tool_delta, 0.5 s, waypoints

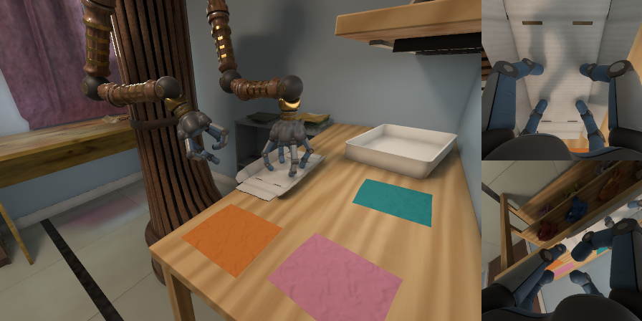R -96 297 704, 52 82 -23, 75 -57 -33, 15, tips 0 0 179, 34 0 132, 0 35 132, -34 0 132. L 161 358 764, 0 100 0, 99 0 11, 98, tips 0 59 179, 60 0 178, 1 -58 178, -59 -1 178. Base. Camera 1178, -1 40 92, 100 4 0

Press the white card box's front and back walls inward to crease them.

R500500500500500500501t500500500i500500500m500500500r500500500 L502498471500500503503t500500500i500499501m498498501r500501501 B500500500
